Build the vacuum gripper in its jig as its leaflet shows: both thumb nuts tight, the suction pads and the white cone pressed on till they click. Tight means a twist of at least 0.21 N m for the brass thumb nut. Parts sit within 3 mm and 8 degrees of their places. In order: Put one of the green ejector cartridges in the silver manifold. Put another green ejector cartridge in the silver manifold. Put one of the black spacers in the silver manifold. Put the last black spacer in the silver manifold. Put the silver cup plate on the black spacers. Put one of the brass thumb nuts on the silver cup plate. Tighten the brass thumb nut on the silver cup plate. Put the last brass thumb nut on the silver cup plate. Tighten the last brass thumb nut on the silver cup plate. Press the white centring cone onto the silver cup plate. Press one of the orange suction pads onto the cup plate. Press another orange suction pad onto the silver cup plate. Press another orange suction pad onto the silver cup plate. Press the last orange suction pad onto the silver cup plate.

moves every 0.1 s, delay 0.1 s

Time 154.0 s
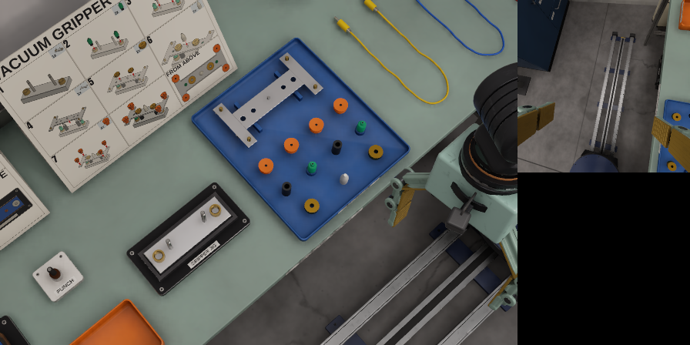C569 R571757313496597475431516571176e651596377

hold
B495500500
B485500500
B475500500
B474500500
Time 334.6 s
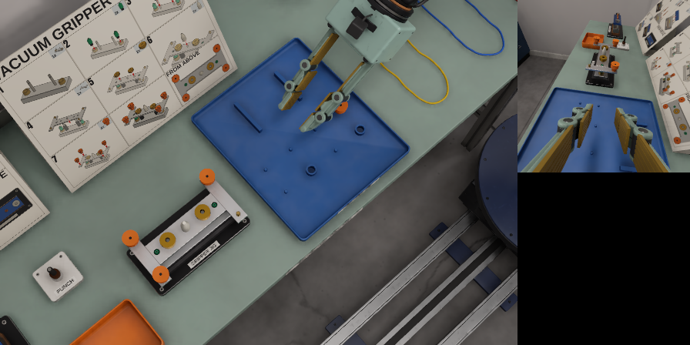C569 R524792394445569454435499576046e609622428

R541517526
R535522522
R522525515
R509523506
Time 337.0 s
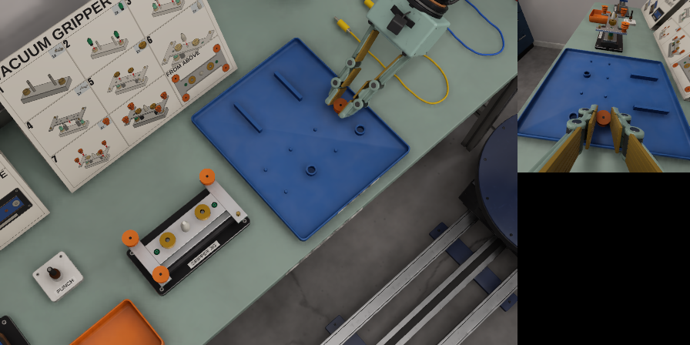C569 R544813407447571454434500575026e598635444

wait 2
R500489500
R500477500
R501464500
R499457499
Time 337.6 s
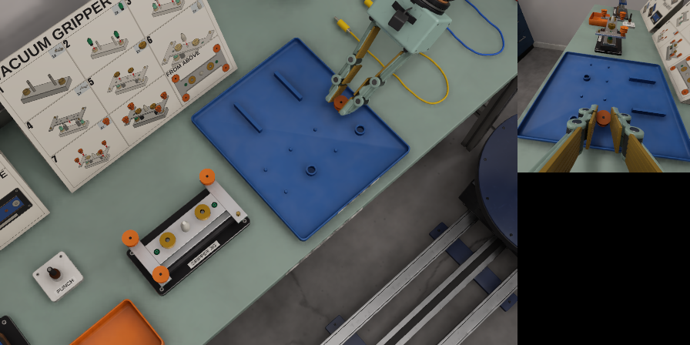C569 R544808407447571454435500576026e602630443

R496453495
R490455488
R480469477
R472484468
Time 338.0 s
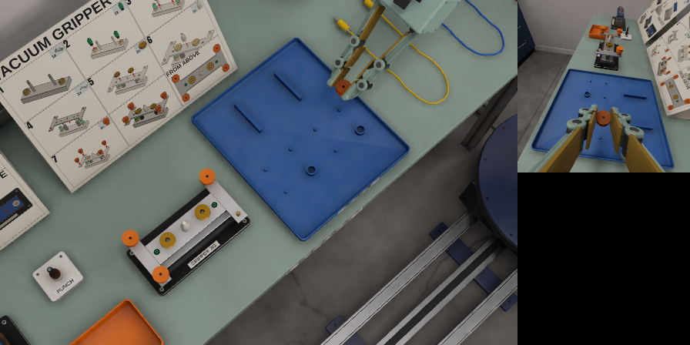C569 R542788405447571454434500576026e619615436

R468495462
R468498461
R468500462
R468501461
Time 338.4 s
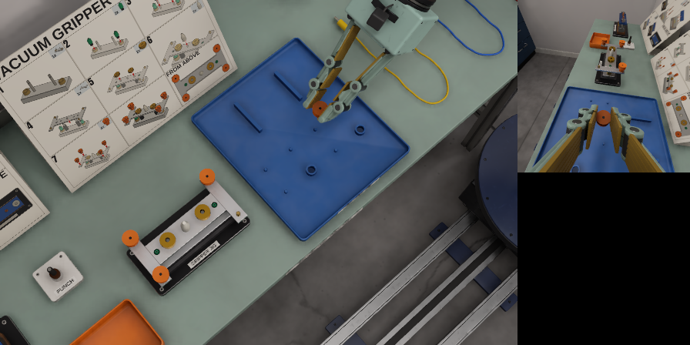C569 R529784389448572454434501575026e618614424

R468500461
R468500461
R468500462
R468500461
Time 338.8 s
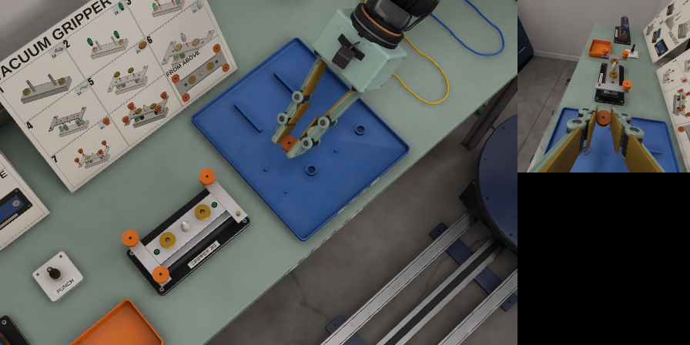C569 R515784372448572454434501575026e613618413

R468500461
R469501462
R471506465
R476510471
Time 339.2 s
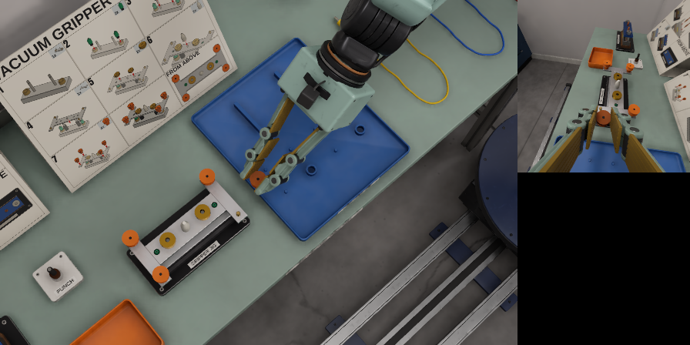C569 R501785355448572454434501575026e607624402

R485516483
R494518494
R499512500
hold
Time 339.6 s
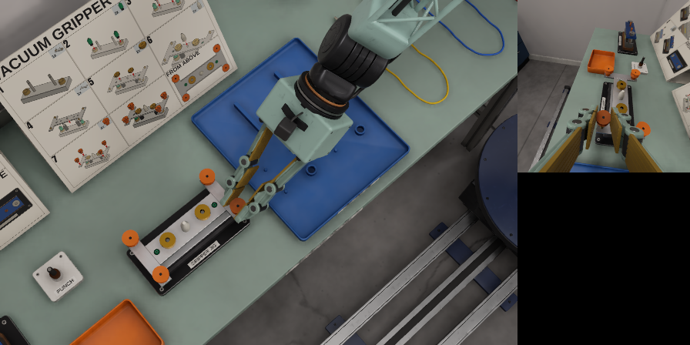C569 R494790347448572454434500575026e601630396

hold
hold
hold
hold
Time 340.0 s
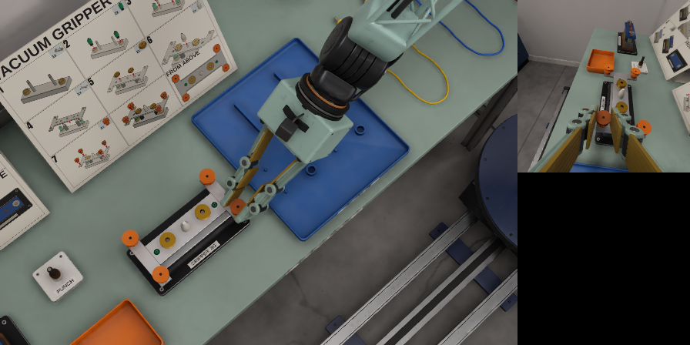C569 R494791347447571454434500575026e600631396

R500505500
R500509500
R500511500
R501511500
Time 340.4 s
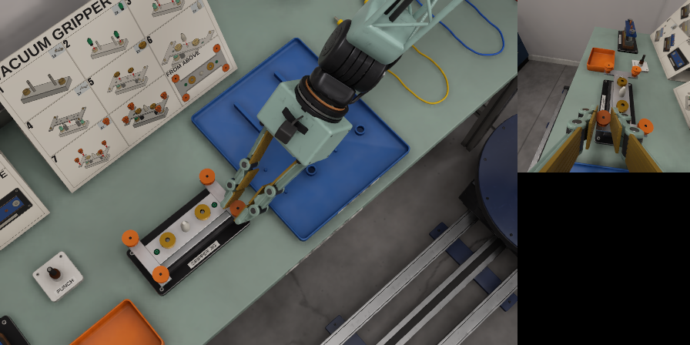C569 R494794347447571454434500575026e599632396

R500511500
R500511500
R500509500
hold
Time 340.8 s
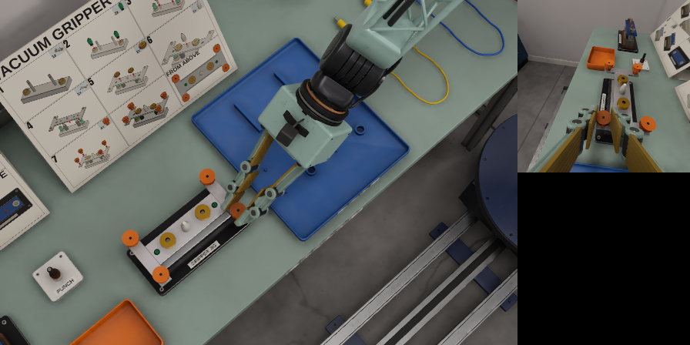C569 R494796347446570453434500575026e597634396

hold
R500504500
R500499500
R501498500
hold
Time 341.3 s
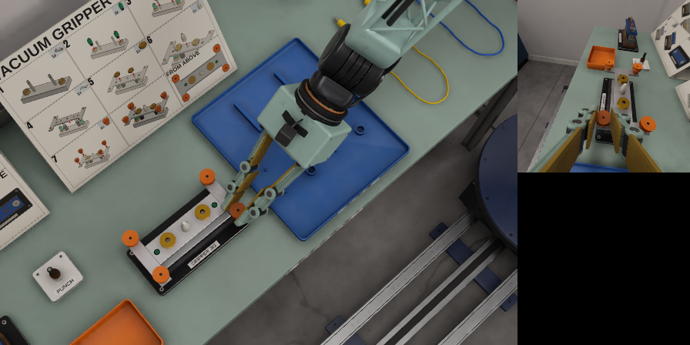C569 R494796347447571454434500575026e597634396

hold
R500498500500500500511
hold
hold
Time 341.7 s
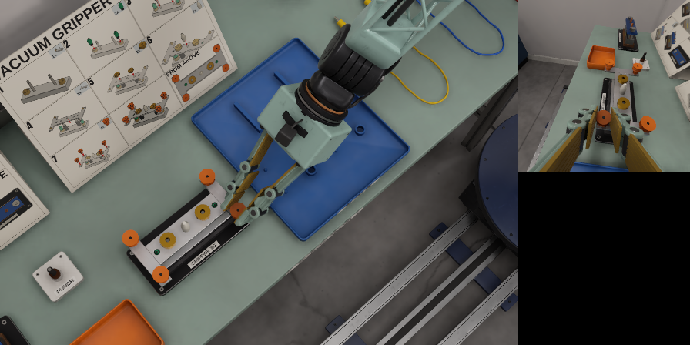C569 R494796347447571454434500575026e597634396

R501499501
hold
R500500500
hold
hold
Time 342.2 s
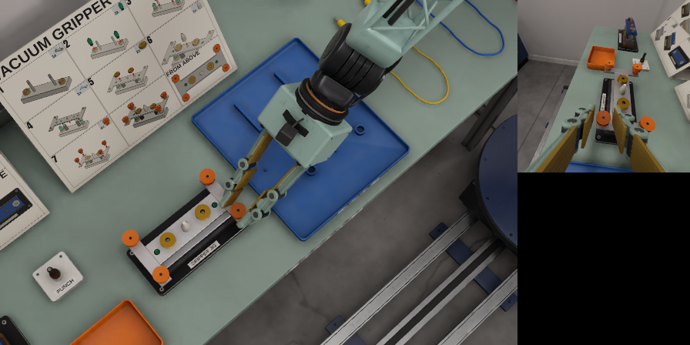C569 R494796347447571454434500575037e598634396

hold
R500489500
R501478501500500500540
R508466503500500500540
R515462505500500500540
